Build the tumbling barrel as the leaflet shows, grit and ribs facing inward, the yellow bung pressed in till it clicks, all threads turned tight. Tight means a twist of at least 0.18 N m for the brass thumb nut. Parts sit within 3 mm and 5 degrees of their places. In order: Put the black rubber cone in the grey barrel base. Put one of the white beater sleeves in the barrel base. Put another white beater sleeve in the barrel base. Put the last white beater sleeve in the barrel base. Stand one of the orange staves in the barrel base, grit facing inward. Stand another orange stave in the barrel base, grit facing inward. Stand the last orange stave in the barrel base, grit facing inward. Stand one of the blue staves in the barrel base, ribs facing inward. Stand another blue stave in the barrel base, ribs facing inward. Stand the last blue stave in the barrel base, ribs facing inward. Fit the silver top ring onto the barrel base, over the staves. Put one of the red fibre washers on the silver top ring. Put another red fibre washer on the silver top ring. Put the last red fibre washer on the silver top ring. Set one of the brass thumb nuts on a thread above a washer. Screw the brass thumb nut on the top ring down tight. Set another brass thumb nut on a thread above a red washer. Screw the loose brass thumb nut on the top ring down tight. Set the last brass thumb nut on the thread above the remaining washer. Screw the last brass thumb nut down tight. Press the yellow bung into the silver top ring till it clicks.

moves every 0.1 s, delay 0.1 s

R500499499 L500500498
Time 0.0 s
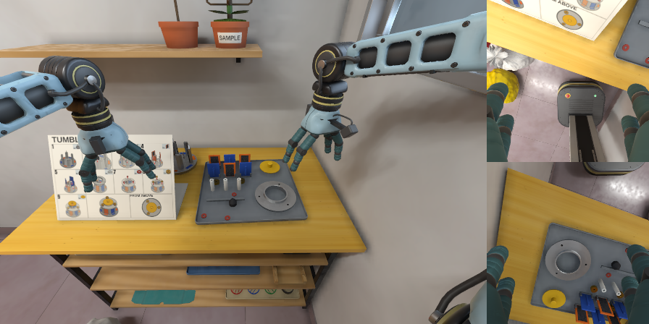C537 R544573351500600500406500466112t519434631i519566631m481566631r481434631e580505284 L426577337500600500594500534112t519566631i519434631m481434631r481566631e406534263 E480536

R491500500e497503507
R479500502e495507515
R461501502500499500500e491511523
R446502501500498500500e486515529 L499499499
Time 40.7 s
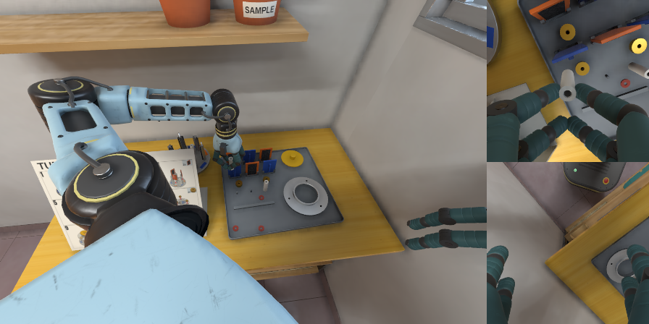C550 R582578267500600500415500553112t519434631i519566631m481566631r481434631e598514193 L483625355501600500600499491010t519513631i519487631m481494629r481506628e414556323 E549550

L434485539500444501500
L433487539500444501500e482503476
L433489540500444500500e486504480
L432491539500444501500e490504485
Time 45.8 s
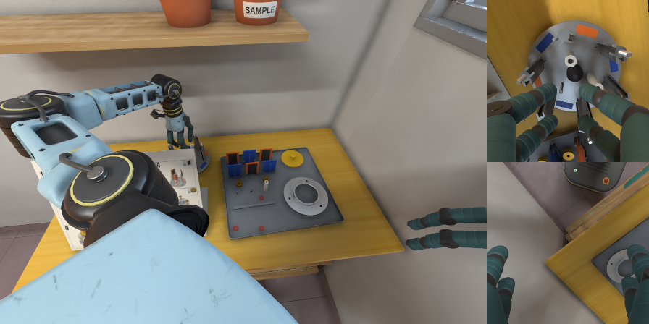C550 R582578267500600500415500553112t519434631i519566631m481566631r481434631e598514193 L446629380499600500516500599020t519518631i519482631m481482631r481518631e409558316 E549550

L575499471500465500500
L576503470500465499500
L577505469500465499500
L577506469500465499500
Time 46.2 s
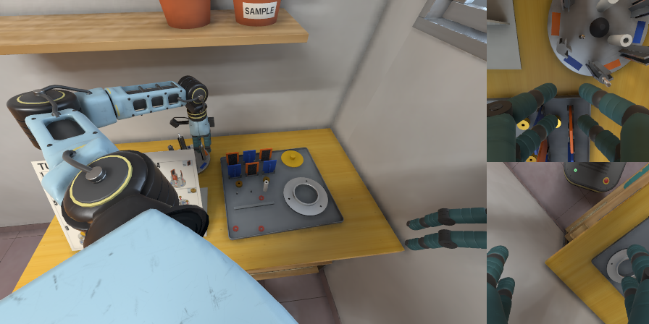C550 R582579267500600500415500553112t519434631i519566631m481566631r481434631e598514193 L468629372499600500480499598020t519518631i519482631m481482631r481518631e414557323 E549550

L576508469499465499500
L576509469500464499500
L576510469500464499500
L576511469500465499500
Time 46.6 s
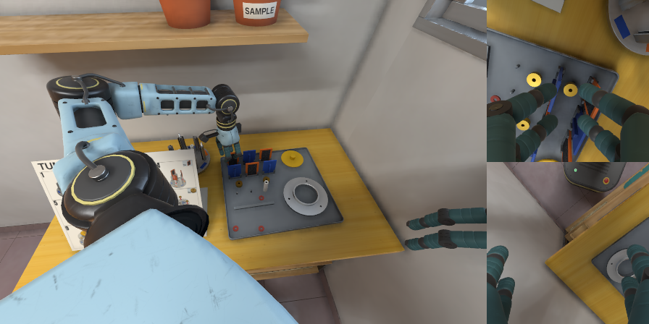C550 R582579267500600500415500553112t519434631i519566631m481566631r481434631e598514193 L491632364499600500446499584020t519518631i519482631m481482631r481518631e427556334 E549550

L574513470500466499500e561499530
L570514472500468499500e562500525
L558515476500472499500e554501518
L544514482500478499500e543502512
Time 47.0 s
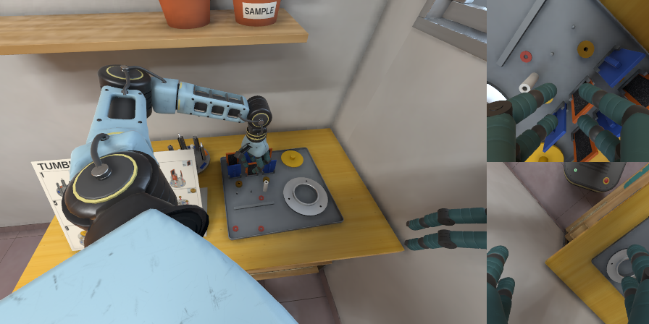C550 R582579267500600500415500553112t519434631i519566631m481566631r481434631e598514192 L513636355499600500420499560020t519518631i519482631m481482631r481518631e445556342 E549550

L527510488500486499500e529500507
Le515501503
hold
hold
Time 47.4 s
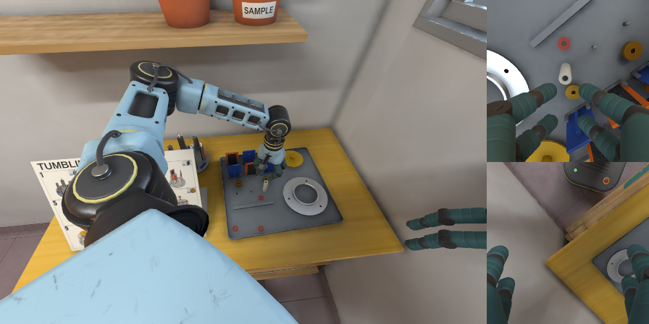C550 R582579267500600500415500553112t519434631i519566631m481566631r481434631e597514192 L522639352499600500412499547020t519518631i519482631m481482631r481518631e451556344 E549550

hold
hold
L500507498
L500515498
